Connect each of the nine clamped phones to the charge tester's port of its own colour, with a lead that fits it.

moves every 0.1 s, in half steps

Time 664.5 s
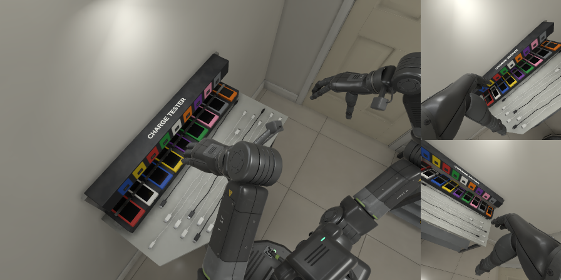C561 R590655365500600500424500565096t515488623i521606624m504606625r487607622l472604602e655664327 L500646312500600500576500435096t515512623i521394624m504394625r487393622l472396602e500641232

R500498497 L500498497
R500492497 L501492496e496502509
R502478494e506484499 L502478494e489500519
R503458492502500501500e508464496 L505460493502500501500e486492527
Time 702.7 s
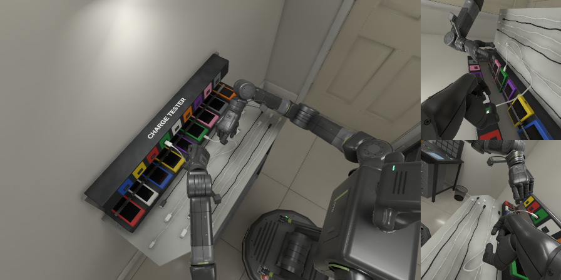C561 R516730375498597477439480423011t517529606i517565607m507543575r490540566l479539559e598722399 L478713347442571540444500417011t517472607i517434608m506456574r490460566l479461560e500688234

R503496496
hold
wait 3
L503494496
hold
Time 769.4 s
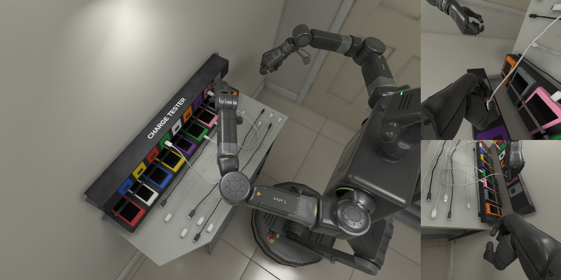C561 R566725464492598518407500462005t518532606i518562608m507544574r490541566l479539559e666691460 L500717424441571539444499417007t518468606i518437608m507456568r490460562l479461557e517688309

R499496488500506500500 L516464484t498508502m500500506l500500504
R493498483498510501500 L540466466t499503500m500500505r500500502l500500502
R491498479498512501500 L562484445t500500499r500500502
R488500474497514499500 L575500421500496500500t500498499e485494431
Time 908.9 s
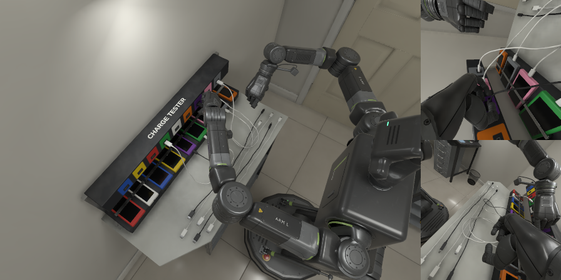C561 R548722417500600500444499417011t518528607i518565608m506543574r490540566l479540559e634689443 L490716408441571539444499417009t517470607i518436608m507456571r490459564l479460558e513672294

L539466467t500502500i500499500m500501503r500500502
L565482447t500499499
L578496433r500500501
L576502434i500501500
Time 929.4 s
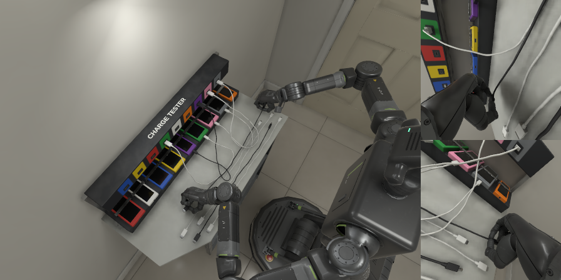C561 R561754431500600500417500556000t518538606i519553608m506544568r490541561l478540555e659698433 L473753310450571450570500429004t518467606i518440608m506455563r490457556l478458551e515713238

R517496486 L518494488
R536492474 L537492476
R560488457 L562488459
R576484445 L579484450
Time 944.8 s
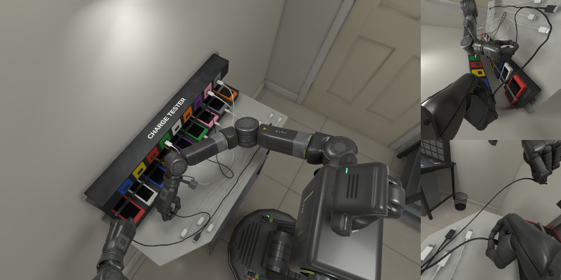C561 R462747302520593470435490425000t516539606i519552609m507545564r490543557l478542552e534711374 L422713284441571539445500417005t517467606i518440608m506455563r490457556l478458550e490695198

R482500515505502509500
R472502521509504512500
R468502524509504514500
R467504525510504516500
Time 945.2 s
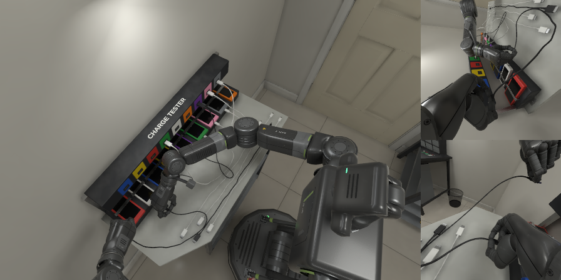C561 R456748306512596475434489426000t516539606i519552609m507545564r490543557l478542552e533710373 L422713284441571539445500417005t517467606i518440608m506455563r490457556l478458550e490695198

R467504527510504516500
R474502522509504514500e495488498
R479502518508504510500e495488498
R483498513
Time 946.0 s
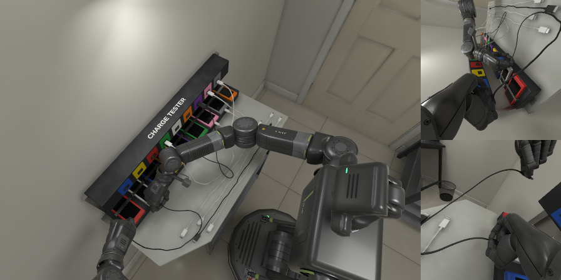C561 R449749311504598481433488427000t516539606i519552609m507545564r490543557l478542552e532708372 L422713284441571539445500417005t517467606i518440608m506455563r490457556l478458550e490695198

hold
L503496501
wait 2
R500498504501498502500t504518489i504483487
R500496504501498504500t505523484i505479482
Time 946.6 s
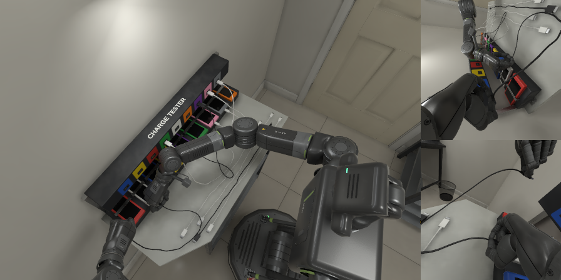C561 R448749311504598481434488426000t516539606i519552609m507545564r490543557l478542552e532708372 L422713284441571539445500417005t517467606i518440608m506455563r490457556l478458550e490695198

R498496505501498504500t505524483i506478481r499500499
R496496508501498504500m500500499l500500499
R496496508501498504500
R495496508501498504500
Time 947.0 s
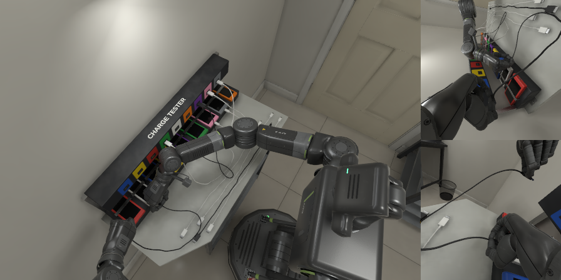C561 R448749312502598482435487425000t516539606i519552609m507545563r489543556l478542551e532708371 L422713284441571539445500417005t517467606i518440608m506455563r490457556l478458550e490695198

R495496508
R495494508
R493494511
hold
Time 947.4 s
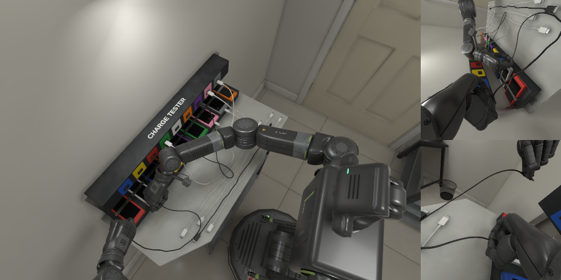C561 R448749312502598482436487425000t516539606i519552609m507545563r489543556l478542551e532708371 L422713284441571539445500417005t517467606i518440608m506455563r490457556l478458550e490695198

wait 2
R493494511
R491494512
R492494514
R492494514
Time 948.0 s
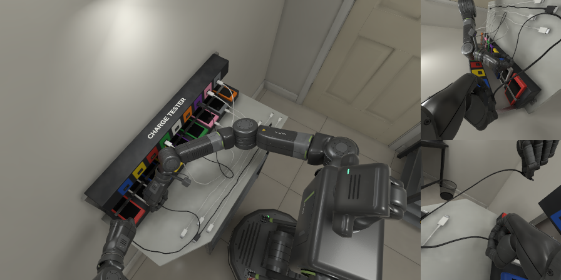C561 R448749312502598482436487424000t516539606i519552609m507545563r489543556l478542551e531708370 L422713284441571539445500417005t517467606i518440608m506455563r490457556l478458550e490695198

hold
R492494514
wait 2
R489494517t505526480i506476478
R487496517
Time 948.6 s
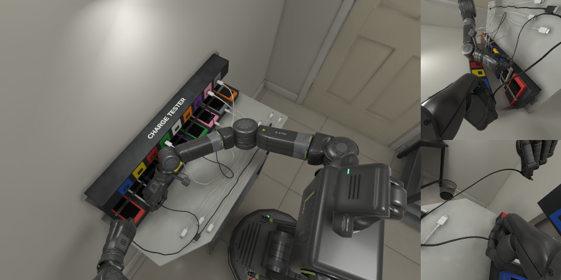C561 R447749313502598482436487425000t516539606i519552609m507545563r489543556l478542551e531708370 L422713284441571539445500417005t517467606i518440608m506455563r490457556l478458550e490695198

R487496517t506527479i507475477
R489496517i506475477
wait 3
R489496517
R487496517
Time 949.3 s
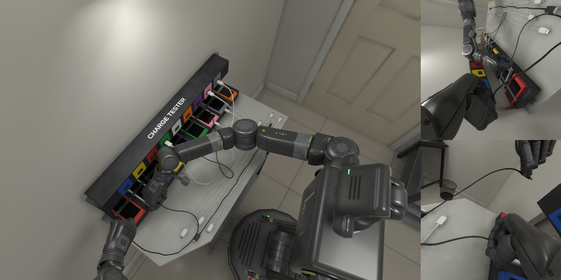C561 R447749312502598482436487424000t517539606i519552609m507545563r489543556l478542551e531708370 L422712284441571539445500417005t517467606i518440608m506455563r490457556l478458550e490695198

hold
hold
R487498517
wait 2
R496498508500500500500t504524482i505478480m500500501l500500501
R504498500t502512491i502490490m500499505r500500502l501500501
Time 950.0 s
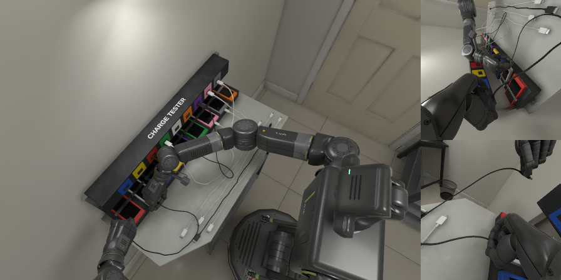C561 R447749312502598482436487424000t517539606i519552609m507545563r489543556l478542551e531708370 L423712284441571539444500417005t517467606i518440608m506455563r490457556l478458550e490695198

R506498498t501497499i499506497m500499506r501498507l501499504 L499500503
R508494497t500490500i498513499m500498508r501498506l501498505
R511476496t501487502i498513500m500500507
R520458491t500489502m500500503r500500502 L510494498
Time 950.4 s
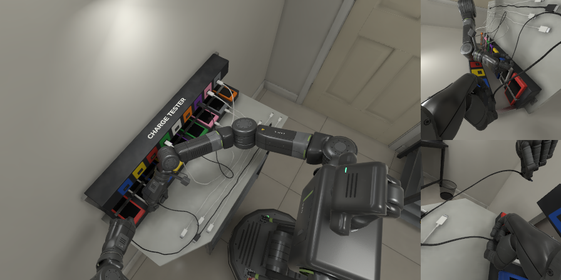C561 R447748312502598482436487424006t517532606i518563607m507543571r490541562l478540556e531708371 L422713285441571539444500417005t517467606i518440608m506455563r490457556l478458550e490695198

R540444481t500497500i500502500m500501503r500500502l500500502 L517496511500500500500
R562438471e516476543 L527496526499500498500e497494503
R584436467i500499500r500500502l500500502e524474553 L540496545497502497500e493490511
R595438476500498500500r500500502e527474556 L553494557496502495500e492490514
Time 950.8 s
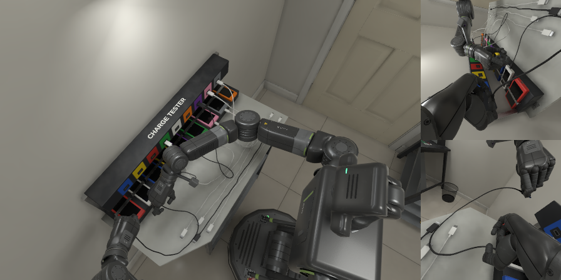C561 R457738307502598482436487424011t517528606i518565608m507544574r490541564l478540558e534703378 L426713288442572539444500417005t517467606i518440608m506455563r490457556l478458550e490694198

R601446503e539478565 L563494568496500495500e491492521
R599458538503498501500l501500501 L570496574495500493500e488492526
R589470569504498500500 L574494579495500493500e485486533
R579482588506496500500 L574496579495502493500
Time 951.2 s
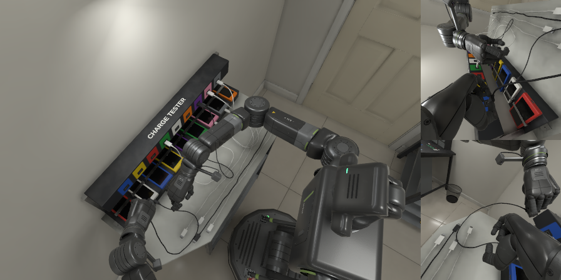C561 R475729312500599484437488423011t517529606i518565608m507544574r490541566l479540559e544700392 L438712301445575537444500417005t517467606i518440608m506455563r490457556l478458550e488692202

R572488597506496498500 L573496577495502493500
R571488600506494498500 L571494578495502493500
R573488601506496500500 L573494577495502493500
R573488599506496500500 L573496577495502493500e485482552
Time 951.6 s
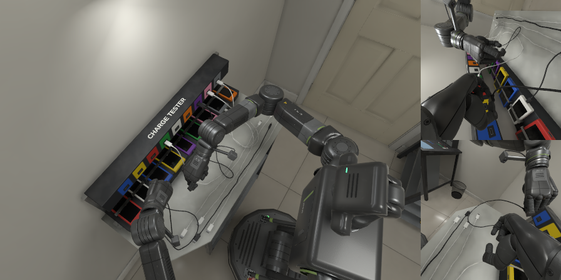C561 R488727330501599488439491421011t517529606i518565608m507544574r490541566l479540559e559699405 L451712316449579535443500418005t517467606i518440608m506455563r490457556l478458550e485690211

R572490597506496500500 L573496576495500493500
R572490597506496500500 L573496576495500493500
R570488598506496500500e598484541 L571496576495500493500t501496498i501505498
R572488597506496500500e600482534 L571498578495502493500
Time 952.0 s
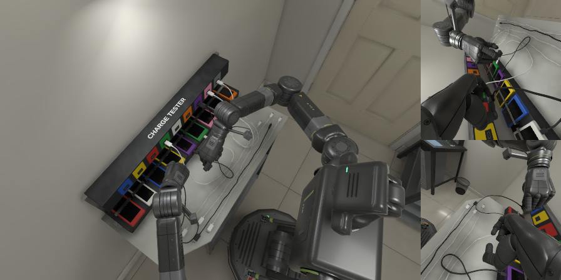C561 R502726349500600492440494420011t517529606i518565608m507544574r490541566l479540559e577697414 L465712331453582532443499418005t517467606i518440608m506455563r490457556l478458550e483687222

R569488596506496500500e597482526 L566500580495502493500
R571490593506496500500e597480520 L562504582495502493500
R569488594506496500500 L556508584495500493500
R570488591506496500500 L553508585495500493500
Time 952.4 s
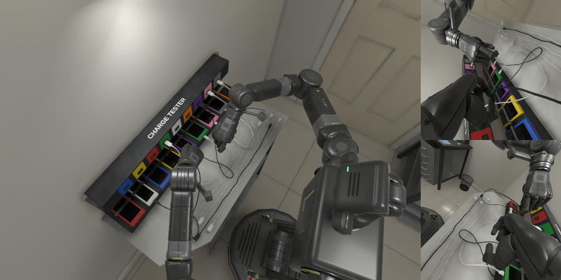C561 R515724368500600496443496418011t517529606i518565608m507544574r490541566l479540559e596693418 L477713347457585529442499418005t517467606i518440608m506455563r490457556l478458550e482684238

R567488588506496500500 L550510588497500492500
R561490578 L544510586498502494500
R546492560504498500500 L522512577499502496500
R532494541 L496510565497500497500
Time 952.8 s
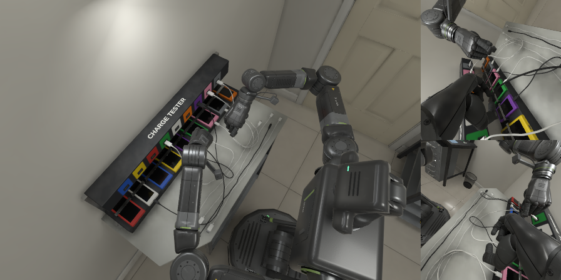C561 R526722384499600498444498417011t517529606i518565608m507544574r490541566l479540559e611690419 L485715363461588528442499419005t517467606i518440608m506455563r490457556l478458550e485684255

R518496521 L477506547499500498500
L474502529t500495498i501506497
L483500513i501505497e506496517
L492498503t500496498
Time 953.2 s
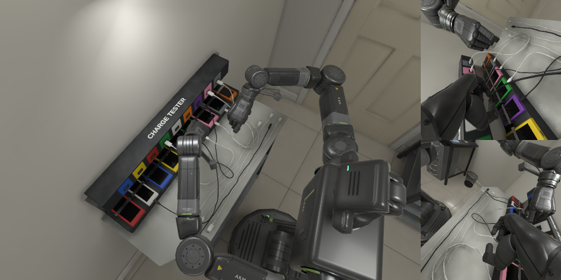C561 R528722387500600499444499417011t517529606i518565608m507544574r490541566l479540559e614689418 L481717370462588527442499419005t517467606i518440608m506455563r490457556l478458550e488685263

hold
hold
hold
hold
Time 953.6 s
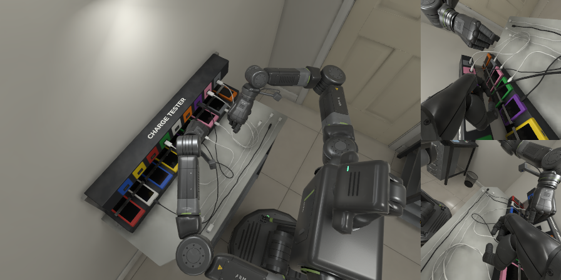C561 R528722387500600499444499417011t517529606i518565608m507544574r490541566l479540559e614689418 L480717371461588527442499419005t517467606i518440608m506455563r490457556l478458550e488684263

L500498496
R499498496 L500498494
R498498494 L500498494
hold
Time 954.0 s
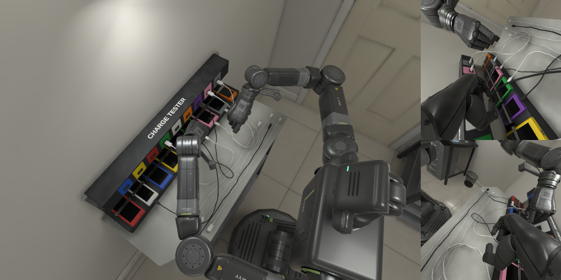C561 R528722386500600499444499417011t517529606i518565608m507544574r490541566l479540559e613689418 L480717370461588527442499419005t517467606i518440608m506455563r490457556l478458550e488685263

hold
hold
L492496503505500507500
L484496508509498514500
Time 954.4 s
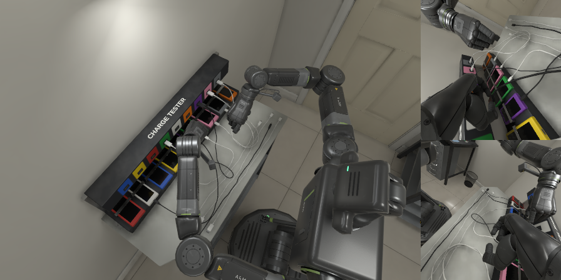C561 R528722386500600499444499417011t517529606i518565608m507544574r490541566l479540559e613689418 L479717371459587528442499419005t517467606i518440608m506455563r490457556l478458550e488685263

L475496513514498520500
L472496517517498524500
L470496517517500524500
L472496517516500522500
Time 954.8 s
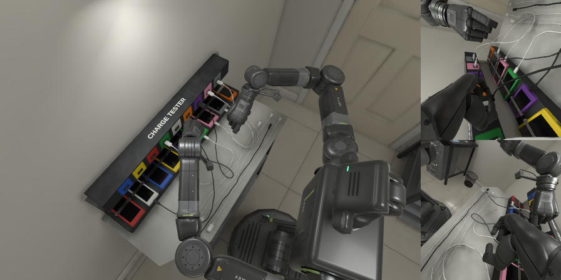C561 R528722386500600499444499417011t517529606i518565608m507544574r490541566l479540559e613689418 L473716375447577536442499418005t517467606i518440608m506455563r490457556l478458550e488686262

L475496513512500515500
L481498511
L486498507503500503500
L489496506
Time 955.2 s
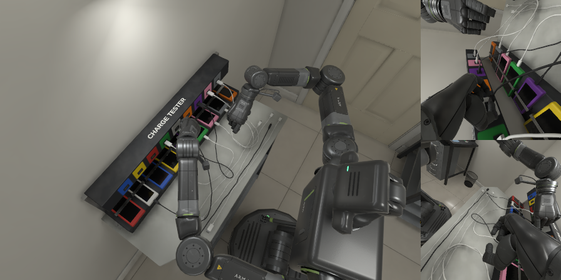C561 R528722386500600499444499417011t517529606i518565608m507544574r490541566l479540559e613689418 L469716377443572539443500418005t517467606i518440608m506455563r490457556l478458550e488687263

L493496505
L493496505
hold
hold
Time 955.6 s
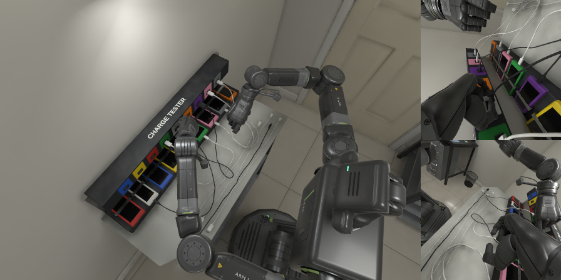C561 R528722386500600499444499417011t517529606i518565608m507544574r490541566l479540559e613689418 L468716378443572540443500418005t517467606i518440608m506455563r490457556l478458550e489687264

hold
hold
hold
hold
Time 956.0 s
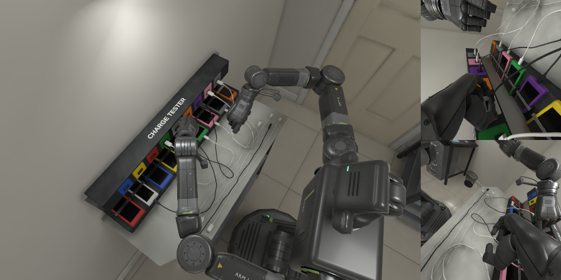C561 R528722386500600499444499417011t517529606i518565608m507544574r490541566l479540559e613689418 L468716378443572540443500418005t517467606i518440608m506455563r490457556l478458550e489687264

hold
hold
hold
Lt501493497i501508496m500500501r500500501l500500501
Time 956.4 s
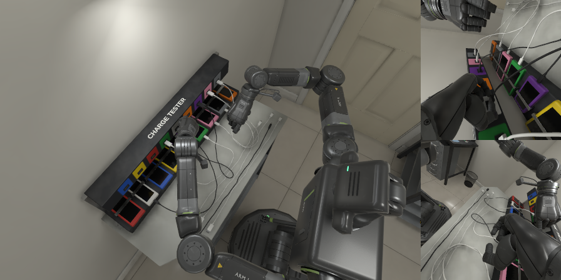C561 R528722386500600499444499417011t517529606i518565608m507544574r490541566l479540559e613689418 L468716378443572540443500418005t517467606i518440608m506455563r490457556l478458551e489687264

L499498498t501488494i502512493
hold
L499498498t501487494i503513493m500500499r500500499
L497498499
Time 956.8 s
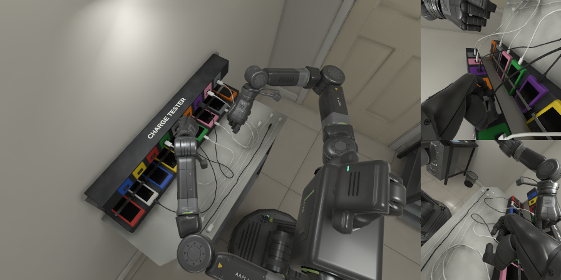C561 R528722386500600499444499417011t517529606i518565608m507544574r490541566l479540559e613689418 L468716378443572540443500418004t517467606i520441608m506455563r490457556l478458551e489687264

L497498499500502500500
L498498501
L498498501t501486493i498513492
Lt502483491i499516490
